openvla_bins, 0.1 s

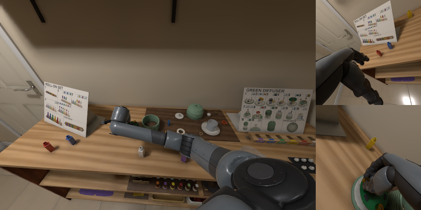R -217 138 715, 0 79 61, -22 -59 77, 8, tips 16 35 124, 25 61 125, 6 58 125, -13 42 57. L -548 207 255, -1 79 61, 43 56 -71, 96, tips 17 13 122, 29 -106 123, 6 -107 125, -18 -107 121. Base. Head -25 38. Camera 612, 0 -79 -62

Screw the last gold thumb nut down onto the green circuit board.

128 128 128 129 158 151 0 128 128 128 128 128 128 128 128 128 128 128 128 128 128 128 128 128 128 255 128 128 128 128 128 128 128 128 128 128 128 128 128 128 128 128 128
